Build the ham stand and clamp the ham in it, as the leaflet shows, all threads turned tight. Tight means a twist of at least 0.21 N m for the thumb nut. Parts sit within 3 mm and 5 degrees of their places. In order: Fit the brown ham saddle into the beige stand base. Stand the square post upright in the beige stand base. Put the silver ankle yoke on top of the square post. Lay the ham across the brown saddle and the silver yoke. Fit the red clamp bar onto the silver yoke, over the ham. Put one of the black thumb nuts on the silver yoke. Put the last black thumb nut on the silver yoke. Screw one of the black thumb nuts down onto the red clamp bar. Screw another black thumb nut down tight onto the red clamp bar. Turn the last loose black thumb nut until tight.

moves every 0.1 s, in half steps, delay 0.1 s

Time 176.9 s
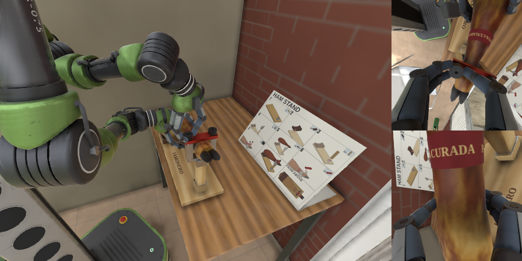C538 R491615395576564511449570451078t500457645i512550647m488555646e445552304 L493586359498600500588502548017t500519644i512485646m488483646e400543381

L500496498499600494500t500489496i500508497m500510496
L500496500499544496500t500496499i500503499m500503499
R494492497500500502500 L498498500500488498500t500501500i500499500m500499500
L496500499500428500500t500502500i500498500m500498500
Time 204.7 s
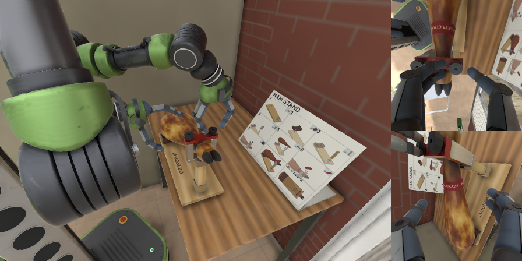C538 R476595374575565513448570451112t500434645i512564647m488564646e466544290 L511582366500600500596500528040t500529645i512472646m488472646e412536384

L412426530t500514500i500486500m500486500
L389442535500504502500
L383460536i500495500
L400482532
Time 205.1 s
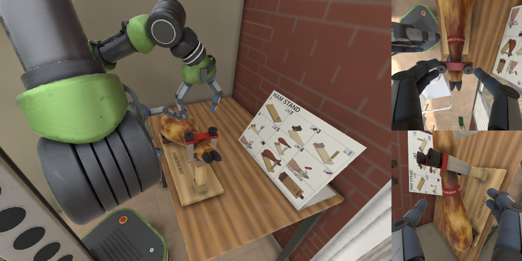C538 R476595370575565513448570451112t500434645i512564647m488564646e472541290 L498571370501600500596500527067t500543645i512458646m488458647e404542386

L425496524
L455502515
hold
hold
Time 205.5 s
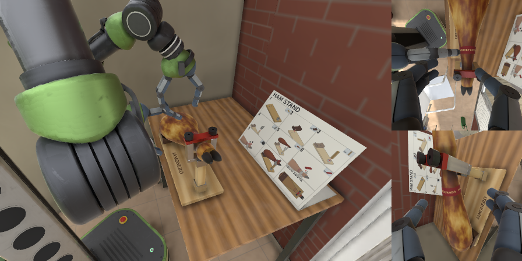C538 R475595370575565512448570451112t500434645i512564647m488564646e472541290 L487570374500600500597500526069t500544645i512458646m488457646e393547389

L496502501
hold
hold
Rt500501501
hold
L498504500
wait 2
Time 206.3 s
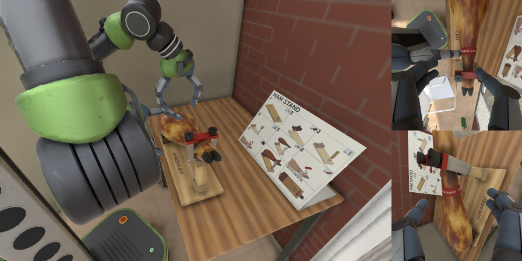C538 R475595370575565512448570451112t500435646i512564647m488564646e472542290 L486570374499600500597501526069t500544645i512458646m488457646e393548389

hold
Rt500499499
hold
hold
